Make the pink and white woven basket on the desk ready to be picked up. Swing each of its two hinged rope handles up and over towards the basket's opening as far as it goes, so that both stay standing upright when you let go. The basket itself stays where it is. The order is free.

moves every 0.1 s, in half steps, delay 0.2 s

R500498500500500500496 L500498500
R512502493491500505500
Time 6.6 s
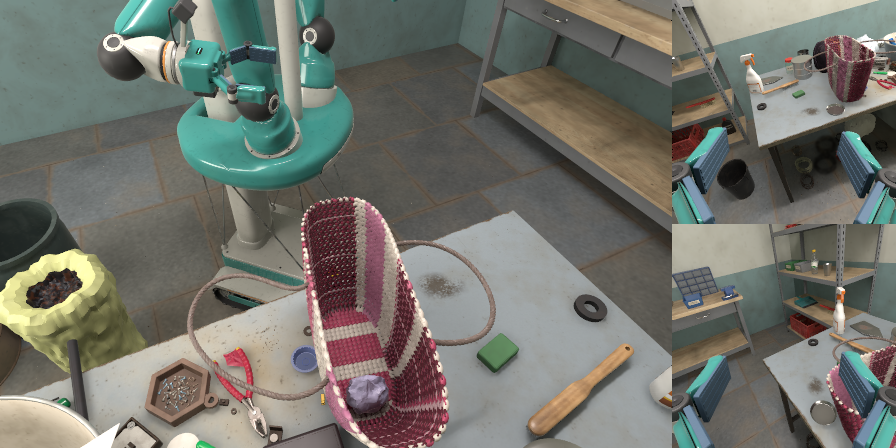C545 R478582413599511494492511401096e452553477 L552588529520521404404523485096e479560618

R531512482479502512490
R553522468465500521500
R571530459454500531492
R581534453447498536500
R582534451444496537491
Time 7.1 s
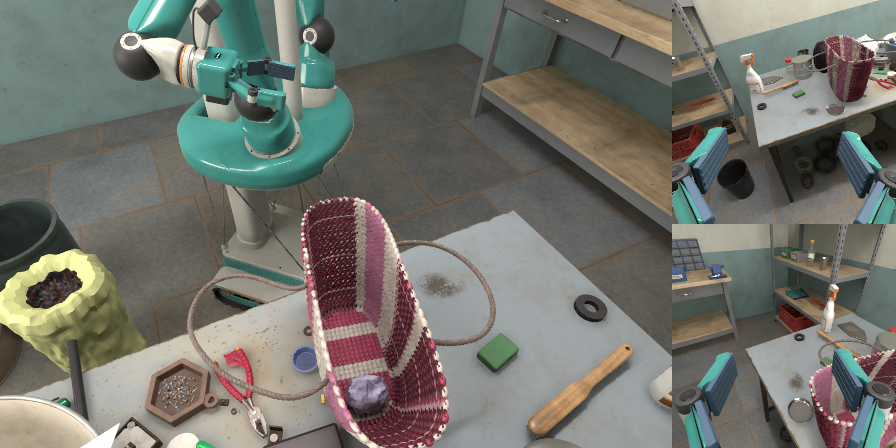C545 R487586408597521491493491401085e451553479 L552588529520521404404523485096e479560618

R583536449446492538500
R581538449447490539492
R581538449449486540500
R580538450451484541492
R580540450453482541500
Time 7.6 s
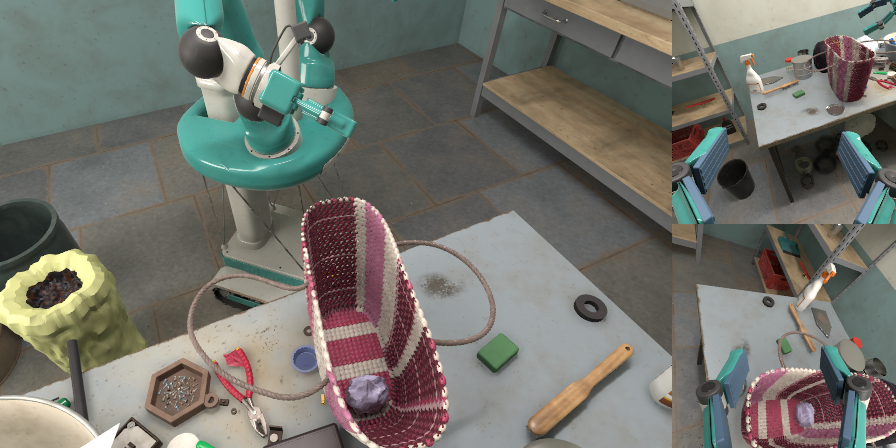C545 R509596395587546482512445417065e443554476 L552588529520521404404523485096e479560618

R580540450453478541492
R581542449455474542500
R580544450458474544491
R580546450460472545500
R578548449463468544493
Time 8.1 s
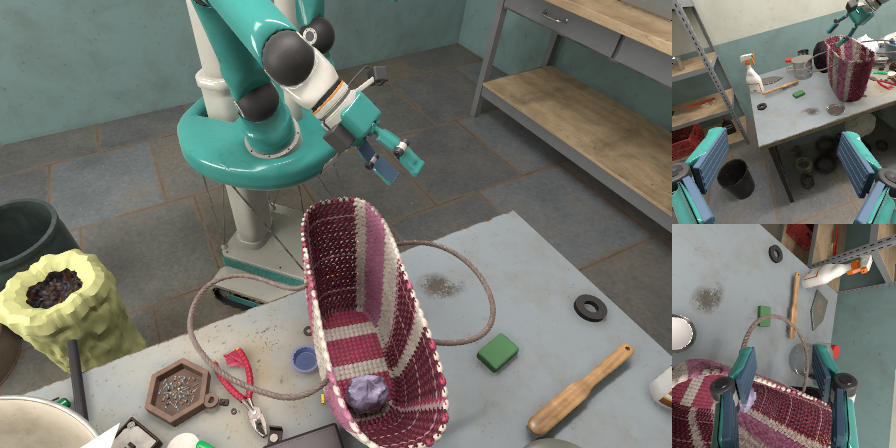C545 R531608382569568474551429451051e449559458 L552588529520521404404523485096e479560618

R574552449466466546500
R571556450470466548500
R567562450472464548500
R561568452474462548500
R546562460480468541500
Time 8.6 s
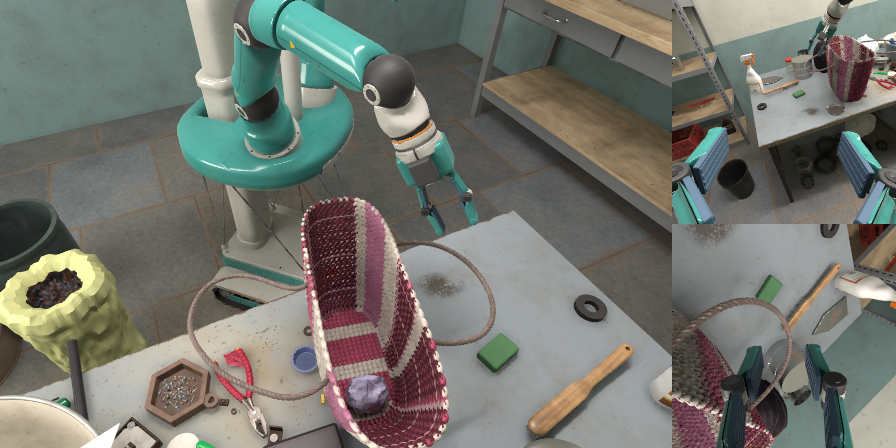C545 R549620370548582469584447489040e473571441 L552588529520521404404523485096e479560618

R529548472488476530500
R514528485492486516500
R504510496496494507500
hold
hold
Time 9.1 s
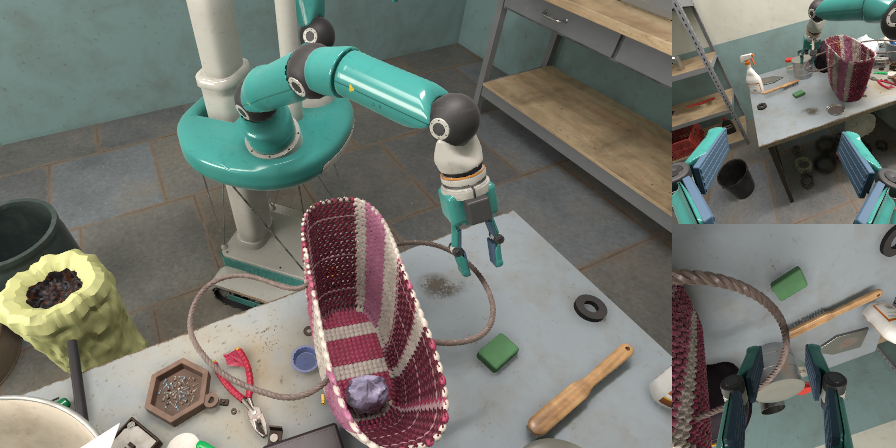C545 R561635361528590466595477519040e494590432 L552588529520521404404523485096e479560618

hold
R498498499
hold
R498496499
R498494499
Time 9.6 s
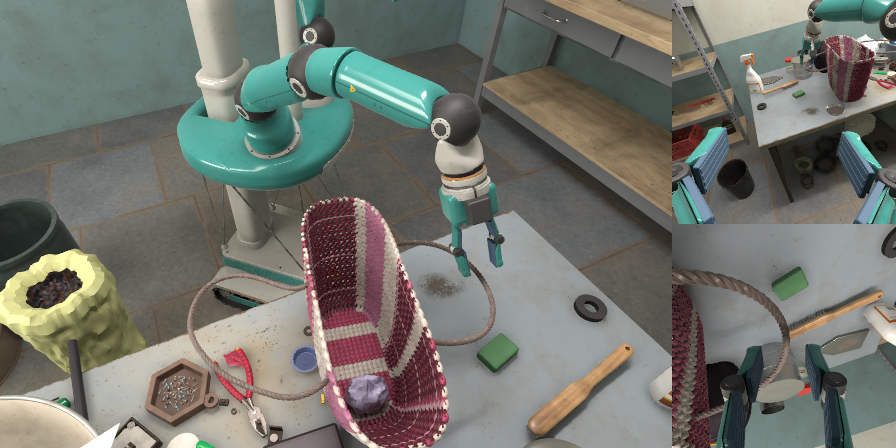C545 R560635361528590466596478519040e494590432 L552588529520521404404523485096e479560618

hold
hold
R501504498498500499500
R512534488497500496500
R522562478496500496484
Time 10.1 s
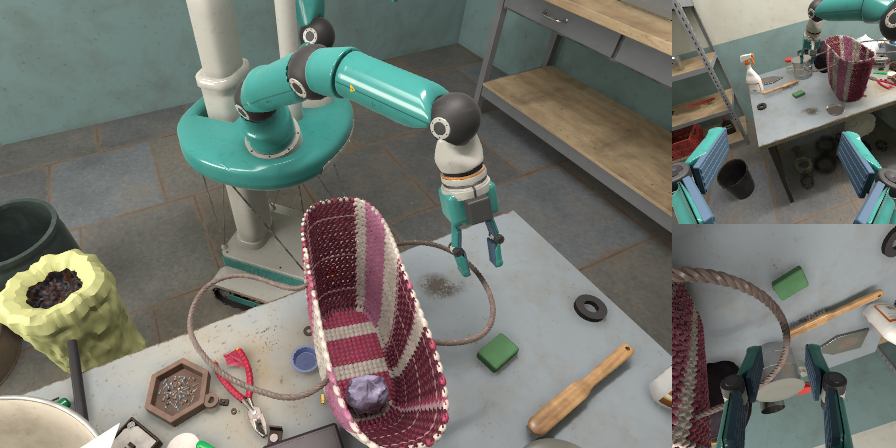C545 R560635361528590466596478519040e494590432 L552588529520521404404523485096e479560618

R523566476
R517548479
R508522488498500499500
hold
hold
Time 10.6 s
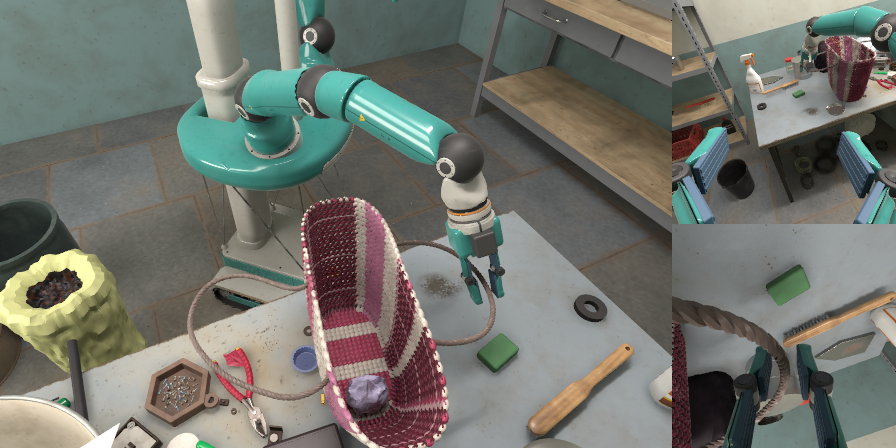C545 R565649356530588464595476520024e498598429 L552588529520521404404523485096e479560618

R499498502500500500484
hold
hold
hold
hold
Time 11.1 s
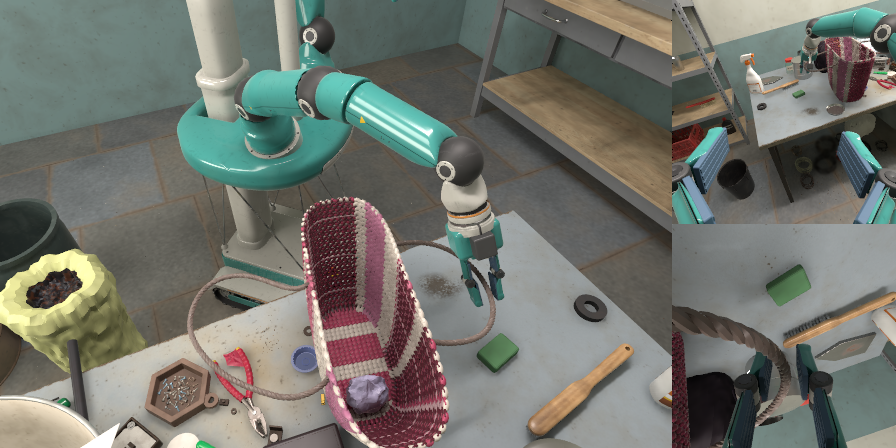C545 R565649356530588463595476520020e498598429 L552588529520521404404523485096e479560618

hold
R500494500498500499500
R503476499497502496500
R504454500495502493500
R500432500493502492500
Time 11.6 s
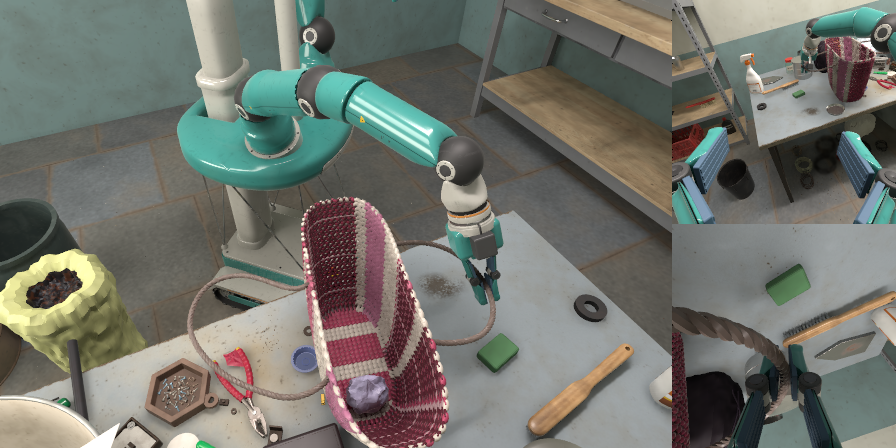C545 R565649356530588463595476520008e498598429 L552588529520521404404523485096e479560618

R494418499491502491500
R482410496490502493500
R470410492491502496505
R454408489492504498500
R442410487491504500500
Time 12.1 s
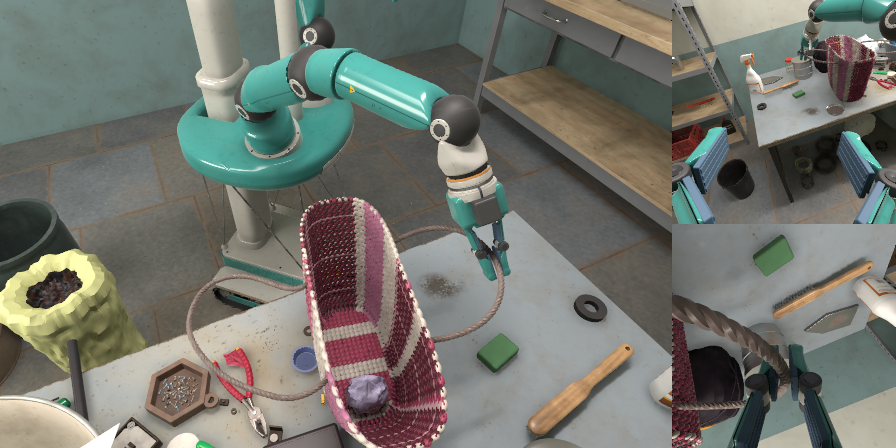C545 R564632355535583457594471520009e494590432 L552588529520521404404523485096e479560618

R431418486493502501500
R427432486494500504500
R419446483494500508500
R415458483496500512500
R415472483500500513500
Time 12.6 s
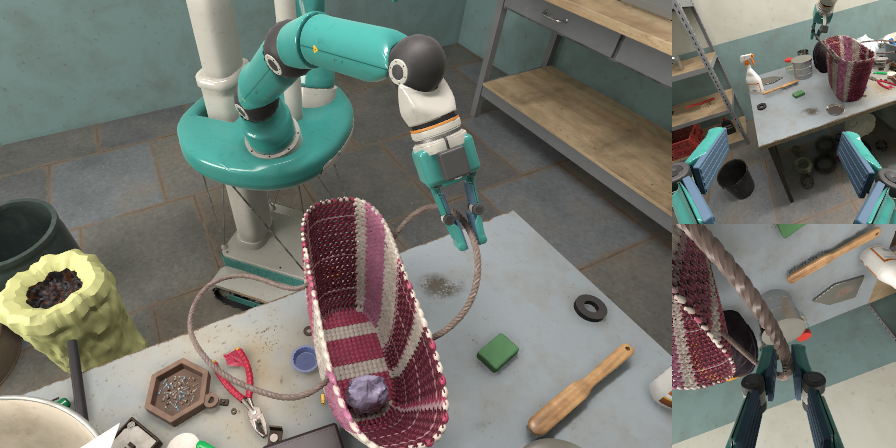C545 R547608351533580450594473520014e485581434 L552588529520521404404523485096e479560618

R421482483501500512500
R435492488502500510500
R451498491503500508500
R471500495502500505500
R484500497501500503526
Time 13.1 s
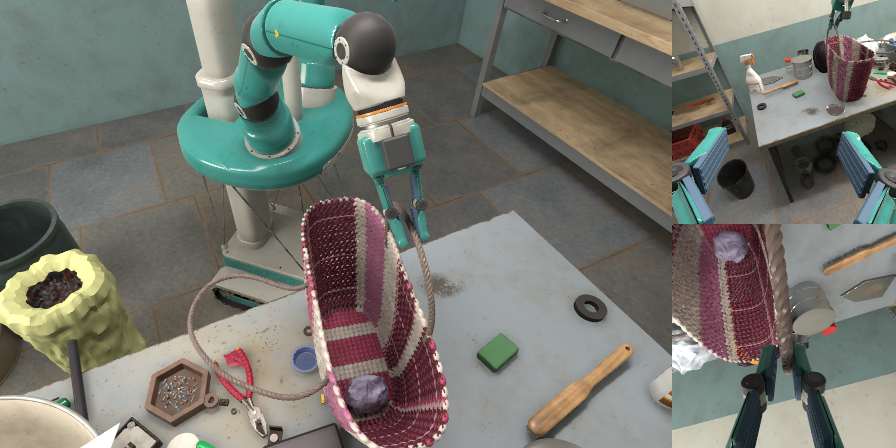C545 R526603347525583450596483520014e476577435 L552588529520521404404523485096e479560618

R496500500
R502500501
hold
R502496501
hold
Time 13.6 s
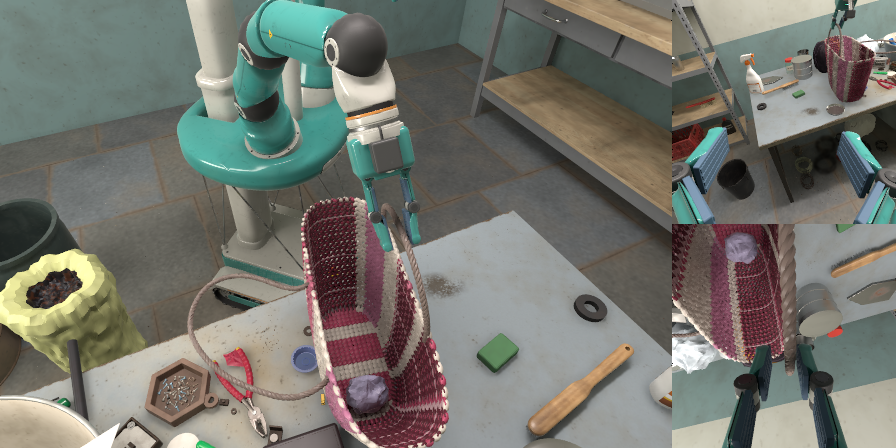C545 R524604347524584451597484520030e475577434 L552588529520521404404523485096e479560618

hold
hold
hold
hold
hold
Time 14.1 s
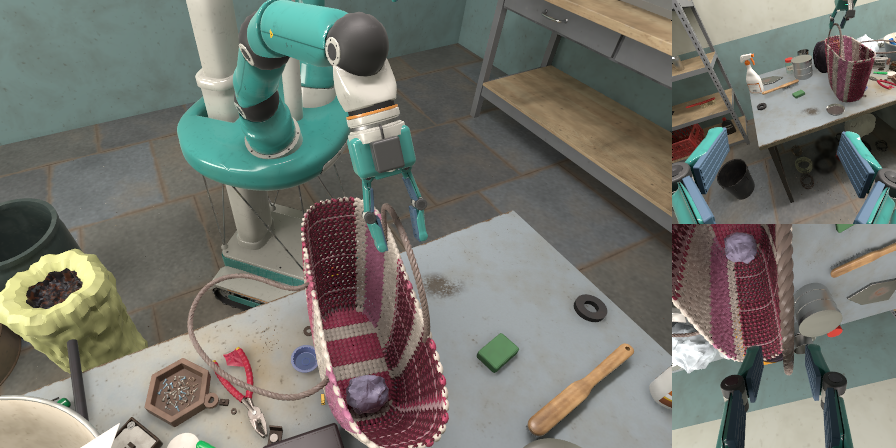C545 R524604347524584451597484520040e475577434 L552588529520521404404523485096e479560618

hold
hold
R496474500495502497500
R486452502491502496500
R452452503494500504500
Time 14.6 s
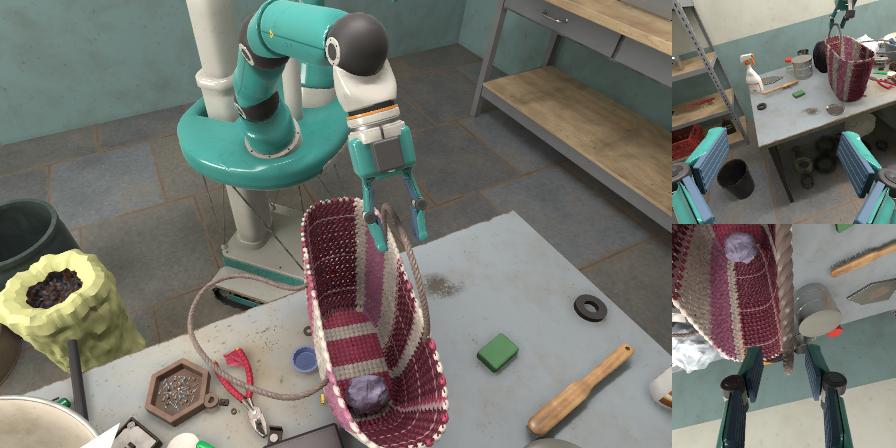C545 R524603347524583450597484520040e475577434 L552588529520521404404523485096e479560618

R418466500501500512500
R399488497508500515500
R396508498512498517500
R395518500514498518500
R395524500514500516500
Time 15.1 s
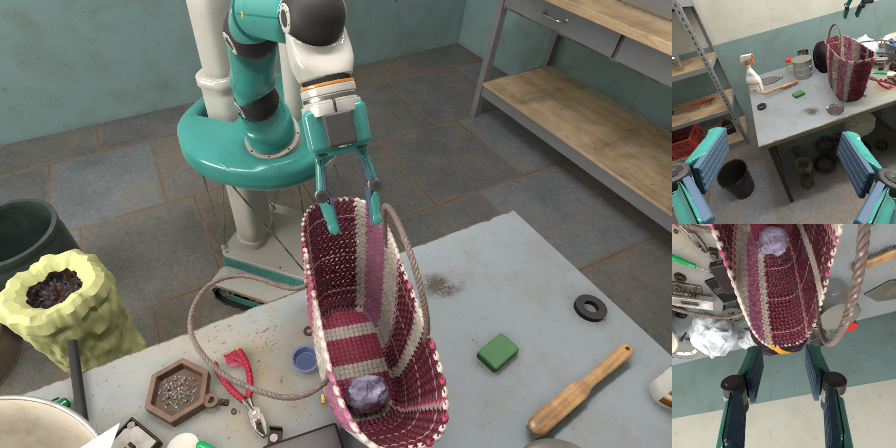C545 R506596347518585450598491520040e469573436 L552588529520521404404523485096e479560618

R399530497515500514500
R400534495516500512500
R402538494513500511500
R404542495509500509500
R407546494505500509500
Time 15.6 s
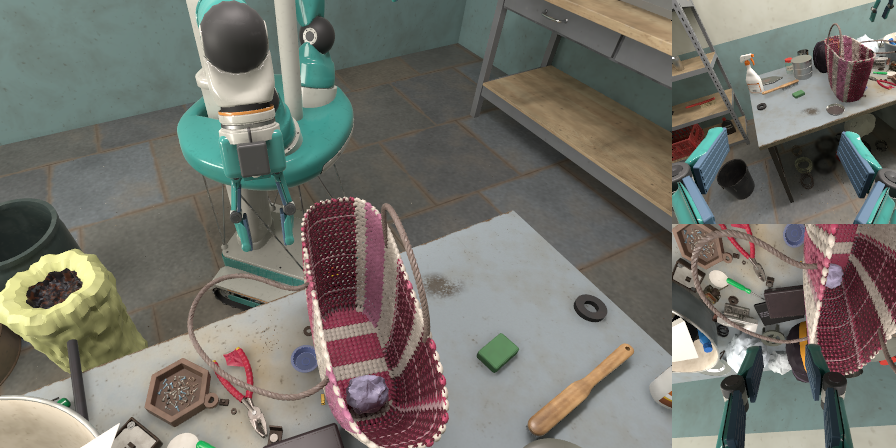C545 R479604346507592462598501521040e460574434 L552588529520521404404523485096e479560618

R410550489502502510500
R419560483
R431566482499500506500
R455558482
R478542487
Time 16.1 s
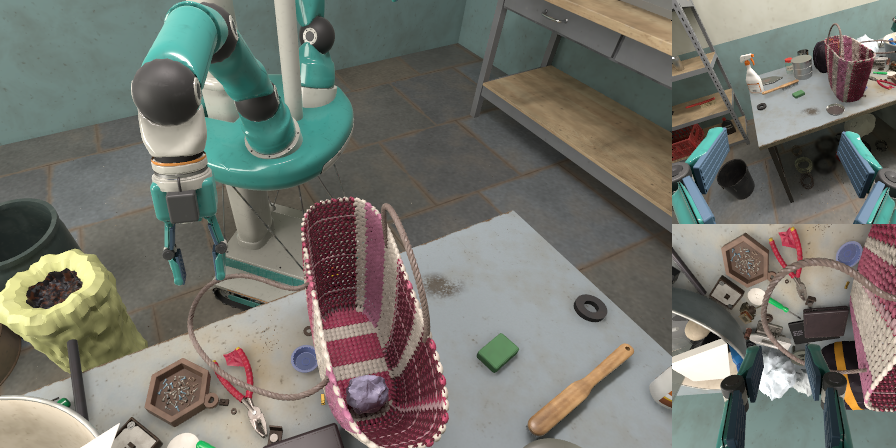C545 R455619343501594465598507520040e451574434 L552588529520521404404523485096e479560618

R493522492
hold
hold
hold
R501538485
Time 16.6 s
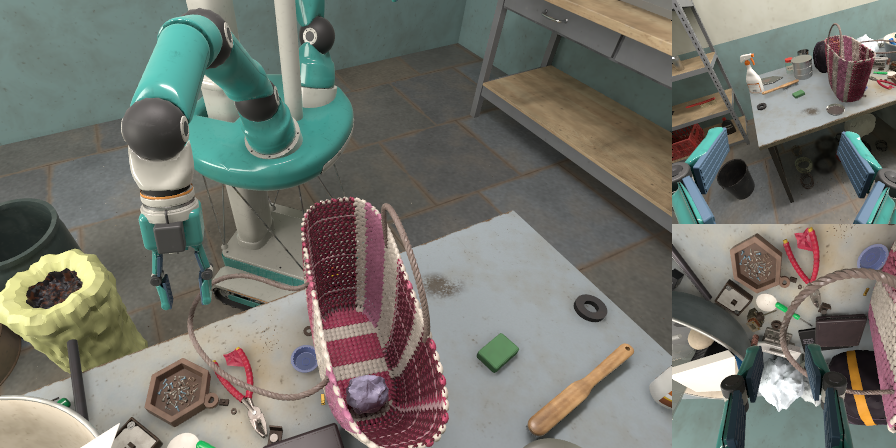C545 R450627340499594465597509521040e449575433 L552588529520521404404523485096e479560618

R502576474497500501484
R503578472
R501552480
R498524490
hold
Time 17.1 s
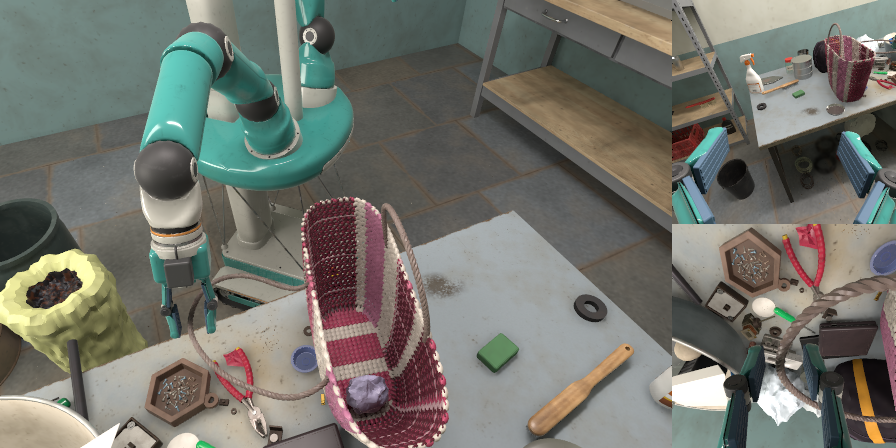C545 R451640335499593464597509520032e449579429 L552588529520521404404523485096e479560618

R500498500
R502498501500500500484
hold
hold
hold
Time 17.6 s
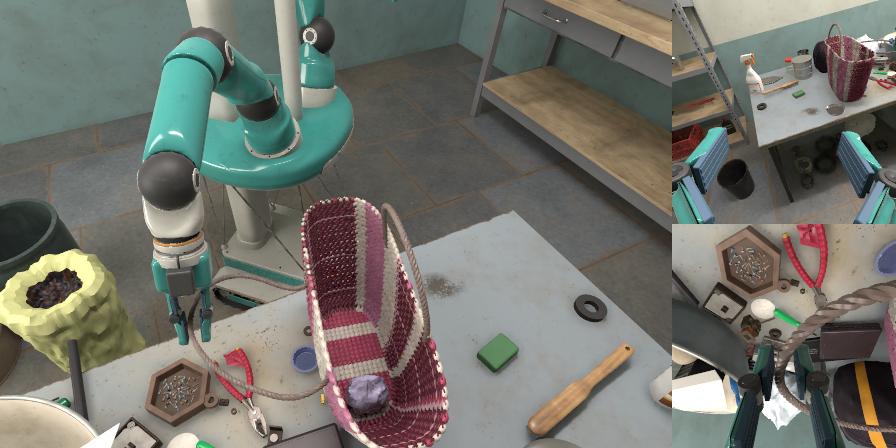C545 R451642335499593464597509520013e449581427 L552588529520521404404523485096e479560618

R499494502
R499476502
R502456501
R510436503
R518422504501498498505
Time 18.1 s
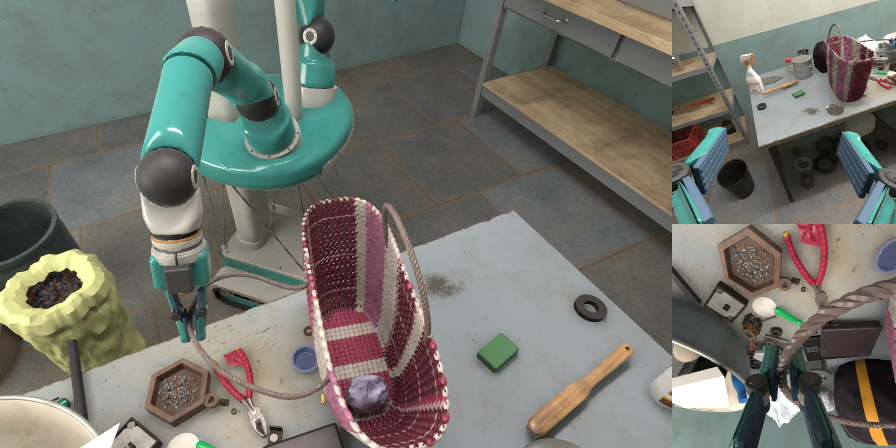C545 R451639335499593463598509520009e449581428 L552588529520521404404523485096e479560618

R530412508
R540410509499498497500
R551412510493498496500
R557416510487498496500
R563422513486498493500
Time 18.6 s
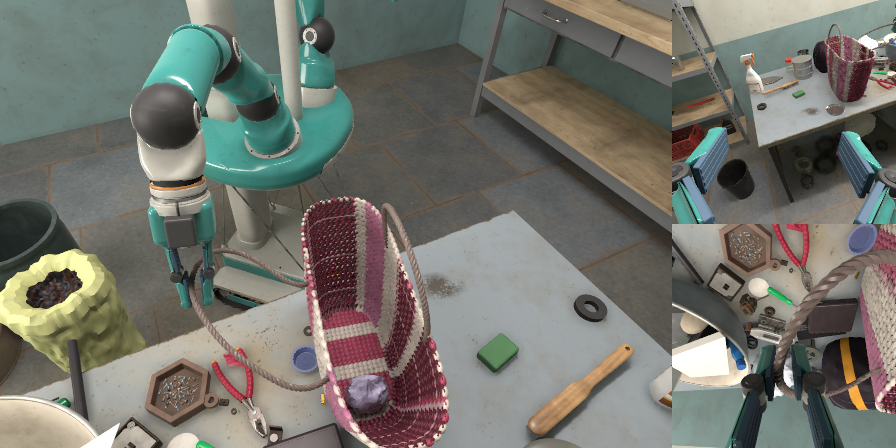C545 R458618336500593462598508520014e452580428 L552588529520521404404523485096e479560618

R569432514487498491500
R575442515487500491500
R581450516489500490500
R587460518492498489500
R590470517495500488500
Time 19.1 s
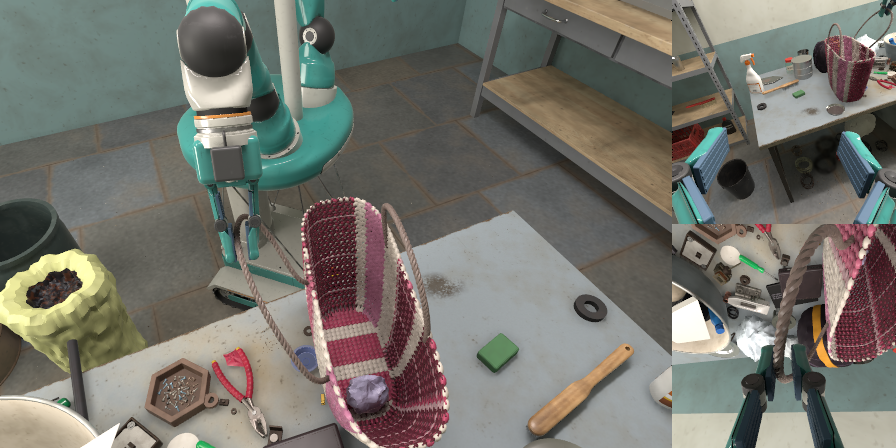C545 R477600340506587451598504520014e458574434 L552588529520521404404523485096e479560618

R585482517497500487500
R579492517499500488500
R563498513500500491500
R547500510501498494500
R528500507
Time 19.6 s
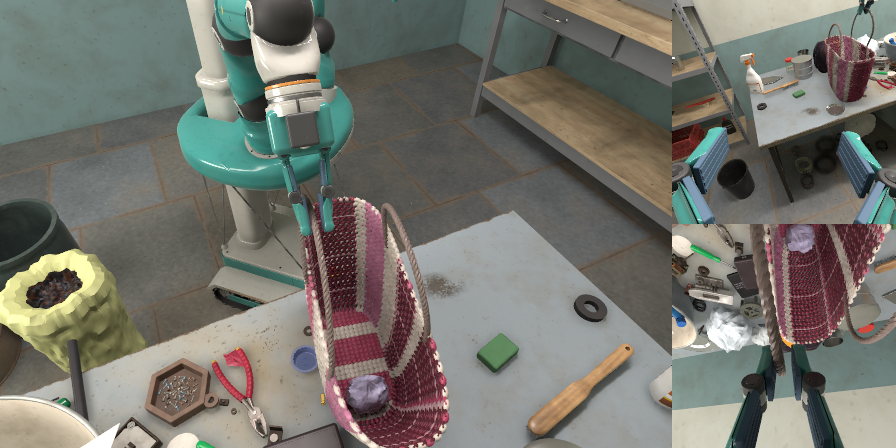C545 R499594345515584448598495520014e464572437 L552588529520521404404523485096e479560618

R515498505502500496526
R504498502
R496498498500500500500
hold
hold
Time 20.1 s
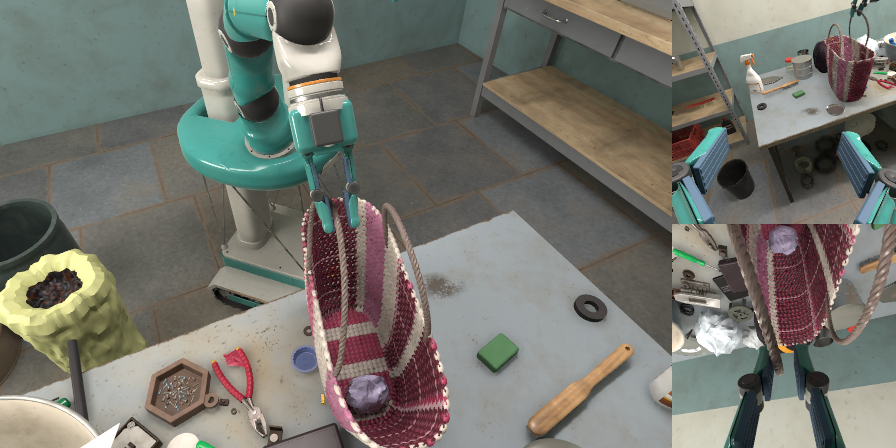C545 R505595346517584449598492521023e467573436 L552588529520521404404523485096e479560618

hold
hold
hold
R499478502495500497503
R497458505491500496508
R492438521491500496500
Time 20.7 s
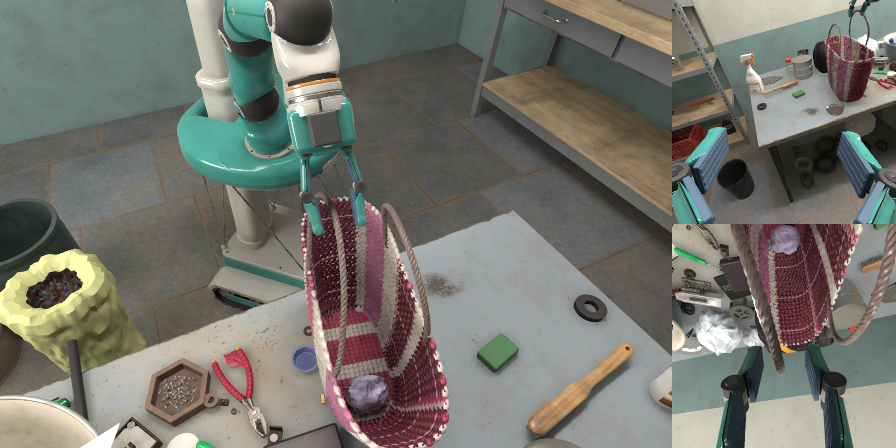C545 R504594346517584448598493521040e467573436 L552588529520521404404523485096e479560618

R489432535495500497507
R482436549500500500500
R479448561505500503505
R474460570511500505500
R475470573517498506500
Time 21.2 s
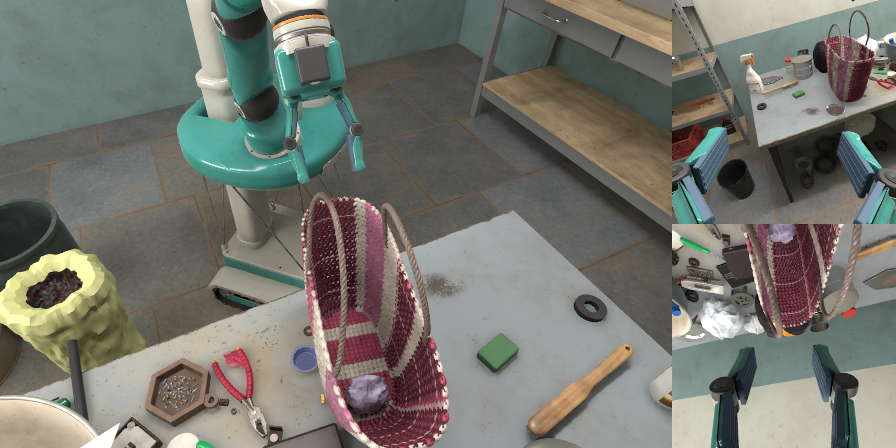C545 R501579354519581444597492521055e464568442 L552588529520521404404523485096e479560618

R480482559517498506500
R487490540513500504500
R494496522507500504500
R498498508504500502503
hold
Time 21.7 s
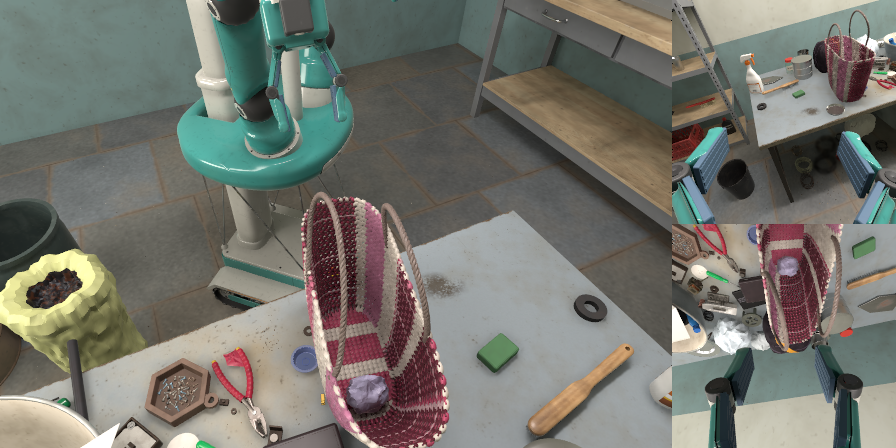C545 R496573369515588454598494521058e461564448 L552588529520521404404523485096e479560618

R498498499500500500500
hold
hold
R500498500
hold
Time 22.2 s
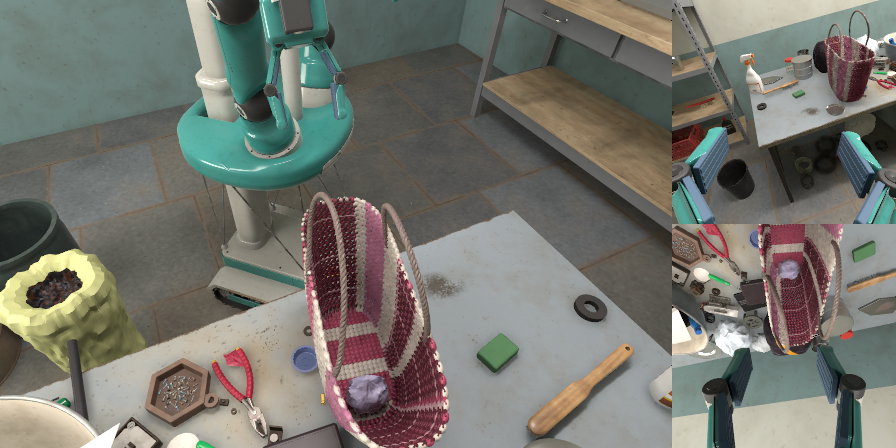C545 R496573370515588455598494521061e461563448 L552588529520521404404523485096e479560618

hold
hold
hold
hold
hold
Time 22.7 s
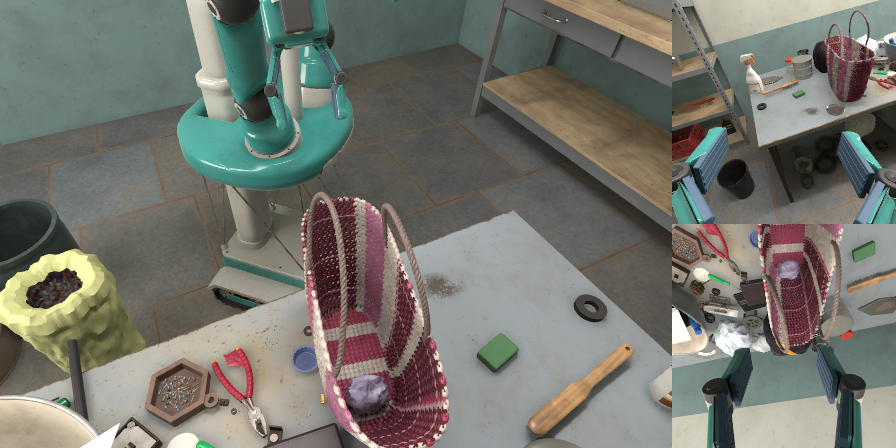C545 R496574370515588455598494521061e461563448 L552588529520521404404523485096e479560618

hold
hold
hold
hold
hold
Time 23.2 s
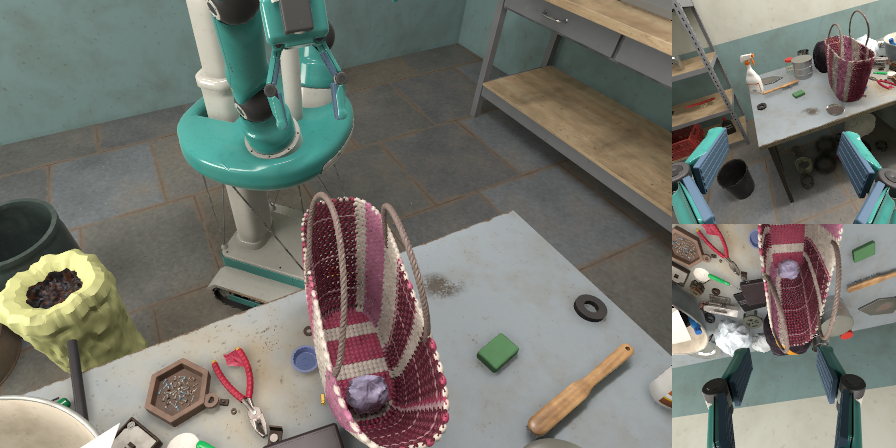C545 R496574370515588455598494521061e461563448 L552588529520521404404523485096e479560618

done
